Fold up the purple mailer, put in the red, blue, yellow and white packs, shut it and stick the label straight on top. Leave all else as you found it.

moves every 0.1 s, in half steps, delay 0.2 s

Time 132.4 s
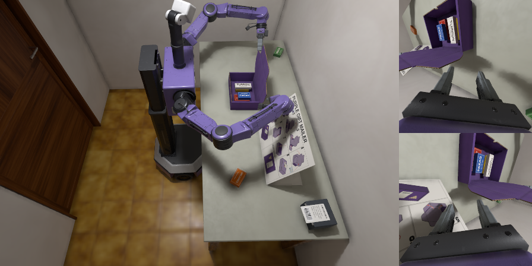C558 R596752455501577564474438574053e523716379 L597752571500577436526562574053e512707609

L500500503
hold
hold
hold
hold
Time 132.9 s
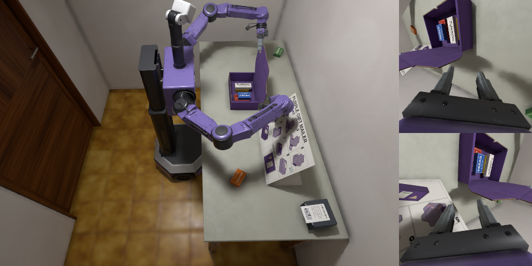C558 R596752455501577564474438574053e523716379 L597752572500577436526562574053e513707609

R496500513 L497500486
R490500524 L494500475
R485500527 L488500472500502500500
R480498523500498500500 L483500478500504500500
R472496517498492493500 L472498483501510493500
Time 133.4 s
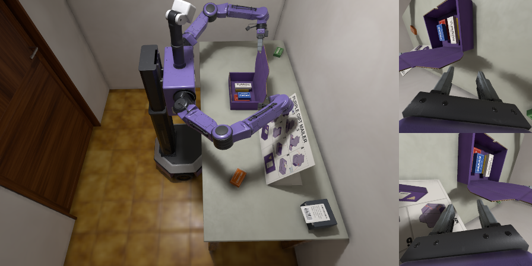C558 R595752458501577564474438574053e523715379 L596752569500577436526562574053e512706609

R465496519498482487500e487506487 L466496483501516487500
R464494523498474479500e493510490 L464494479501526479500
R469494526498468476500 L470492474501532476500
R476492530500464475500 L477492469500536475500
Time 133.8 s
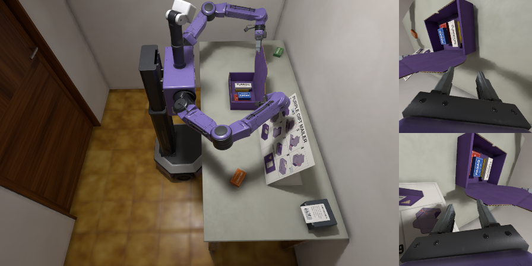C558 R591752460500577563467440573052e521716378 L591752567499577437534560573052e508706612

R482494530500462475500 L483494469500538475500
R485494530500460475500 L485494472501540476500
R488494527498460476500 L488494472501540476500
R492494528498460476500 L491494472501540476500
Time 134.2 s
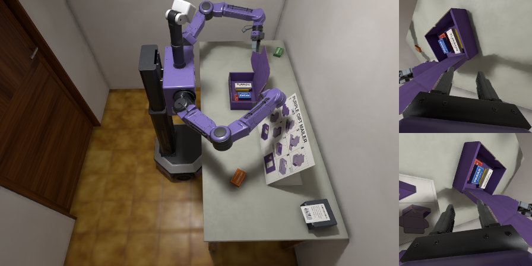C558 R587750465498578563444448564053e522716379 L587750563498578437557552563053e507706613

R496494527500460477500 L495494473500540477500
R497496525500460477500 L498494473500542477500
R500496525501458479500 L501494473498542479500
R502494527503458477500 L501494470497542477500
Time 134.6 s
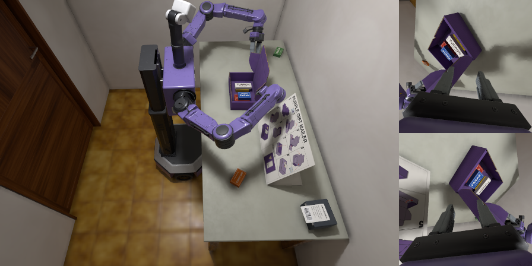C558 R586749469494579561421459546053e526716382 L586750558493579440579541545053e509706612

R502494527503458477500e526506525 L501494470497540477500
R502494530503460477500e526508525 L502492472497540477500
R503494528503460477500 L502492472498540476500
R503492528503460477500 L505490472497540477500
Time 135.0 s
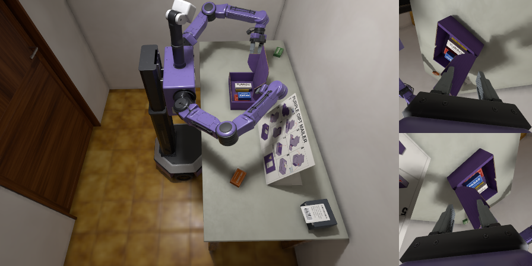C558 R586749473490580559409468527053e530716386 L586749554489580441591532526053e512707609

R505490527503460477500 L504490470497542477500e521506484
R503490525503460477500 L504490473495542479500e521508484
R503490525504458479500 L504490473495542479500e522508483
R503492525504458479500 L503492475495540479500
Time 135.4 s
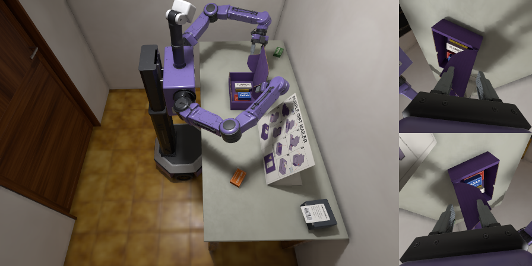C558 R587747478486581557402482501053e534717390 L587747549485581443598518499053e516707606

R502494524504458479500 L501492476495540479500
R499496524504462479500 L498496476495538479500
R490500521504466479500 L491498480497534477500
R469508515503478475500 L470508485497524475500
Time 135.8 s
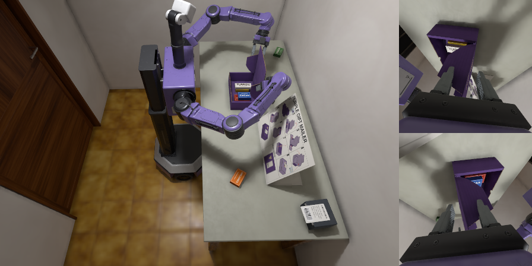C558 R587746481483582555403493479053e537717395 L587746546482582445597507478053e519708604

R445518508501488470500e474518455 L446518492498512470500
R431528502501496467500e460518438 L432528498498504467500
R428538502501498467500e457522438 L428536500500500466500
R435550501501500467500e457522444 L435548501498500467500
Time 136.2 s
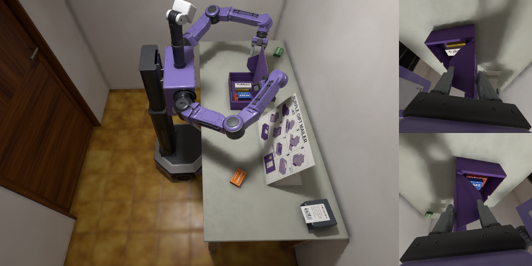C558 R580749484490584554406511466053e534719390 L580749544489584446593490465053e512710611

R442560499500500472500 L442558502500500472500
R446568498500500477500 L448566502500500477500
R449572495498500484489 L452570503500500483489
R455576489499500499500 L455574509500500497500
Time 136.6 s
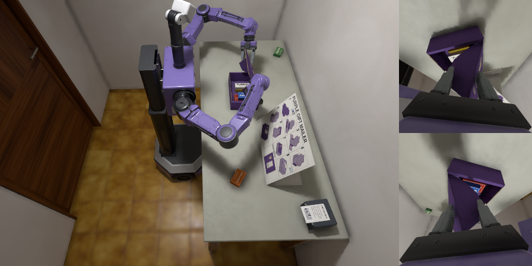C558 R570758484506584554410528467053e527723381 L570758544505584446590473465053e498717621

R463568486499500513500 L463568515500500511500
R480534486 L480534514500500514500
R500492486 L500490514500500511500
R514458483e496494496 L513456518
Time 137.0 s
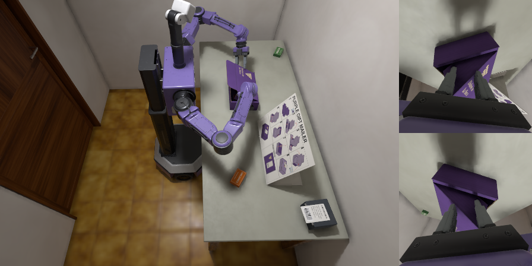C558 R563769482504584554409526466043e523726377 L563769546504584446590474465043e493722624

R518440479499500501540 L523442522e511490494
R514432472496504499540 L539444529501498501500e518484490
R505426472494508494535 L558454532503494503500e529480484
R488418483489516489500 L585466524506488503500e555470470
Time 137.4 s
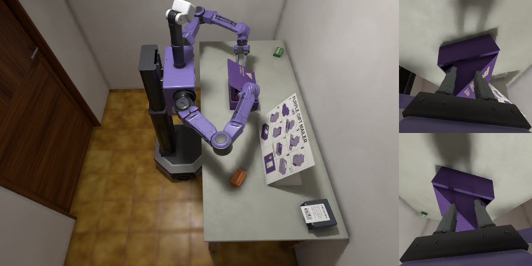C558 R565760478504585553409525467081e522725376 L567761550502584446591476465042e495720623

R472410495480522483500 L606480514509484506500
R461402509476528479500 L620492500511480506500
R456402516474530478500 L624502487513478507500
R458412523479534479500 L611516463516474507500
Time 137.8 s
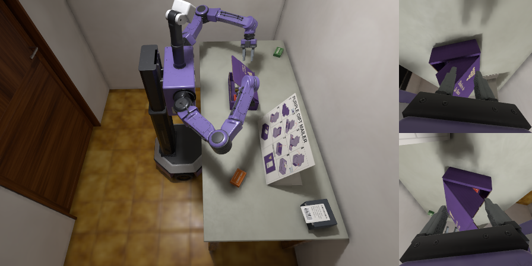C558 R562745476517588544408530475086e520716377 L583756553503587450594481472042e506714616

R464426526483536483500 L593530439517472508500
R471448533490540487500 L572546414518470507500
R476464538496544490500 L560554399518470507500e574494410
R481474543500546492500 L544558395517472508500
